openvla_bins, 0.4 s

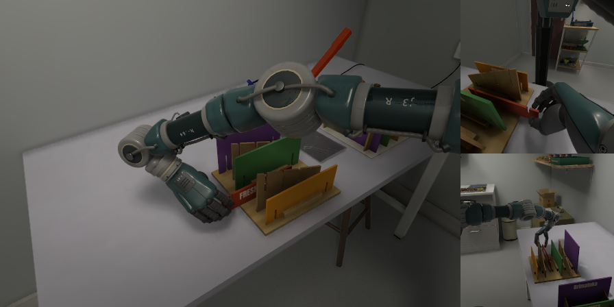R -15 109 668, 52 46 72, 56 46 -69, 16, tips 15 31 125, 21 62 126, 4 62 125, -12 61 121, -28 64 110. Base. Camera 544, -4 -79 -61

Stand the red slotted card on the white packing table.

132 127 131 124 124 131 44 128 128 127 128 128 128 128 128 128 128 128 128 128 128 128 128 128 128
